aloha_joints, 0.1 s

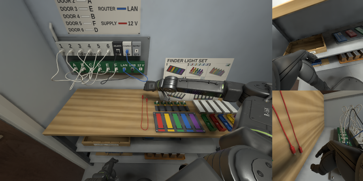R joints 97 78 -108 117 51 -30 -17, 549 -318 916, 63 -33 -70, 46 89 0, 12, tips 13 22 104, 13 57 106, 5 36 62, -8 34 55, -18 33 50. L joints -29 3 -26 126 0 -68 23, 265 16 661, -23 -32 -92, -97 13 20, 81, tips 13 10 103, 18 -89 104, 3 -90 105, -11 -90 102, -24 -88 86. Torso joints 646. Base. Head -24 40. Camera 129 -37 1326, 70 -31 -64, -41 -91 0
[-0.506, 0.060, -0.449, 2.203, -0.001, -1.195, 0.396, 1.00, 0.013, 0.010, 0.103, 0.018, -0.089, 0.104, 0.003, -0.090, 0.105, -0.011, -0.090, 0.102, -0.024, -0.088, 0.086, 1.690, 1.367, -1.889, 2.042, 0.894, -0.516, -0.292, 0.15, 0.013, 0.022, 0.104, 0.013, 0.057, 0.106, 0.005, 0.036, 0.062, -0.008, 0.034, 0.055, -0.018, 0.033, 0.050, 0.646, 0.000, 0.000, 0.000, -0.420, 0.698]

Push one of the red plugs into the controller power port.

[-0.505, 0.060, -0.449, 2.202, 0.001, -1.195, 0.396, 1.00, 0.013, 0.010, 0.103, 0.018, -0.089, 0.104, 0.003, -0.089, 0.105, -0.011, -0.090, 0.102, -0.024, -0.088, 0.086, 1.522, 1.273, -1.872, 1.977, 0.592, -0.461, -0.030, 0.15, 0.013, 0.021, 0.104, 0.013, 0.057, 0.106, 0.005, 0.036, 0.062, -0.008, 0.034, 0.055, -0.017, 0.032, 0.049, 0.646, 0.000, 0.000, 0.000, -0.419, 0.699]
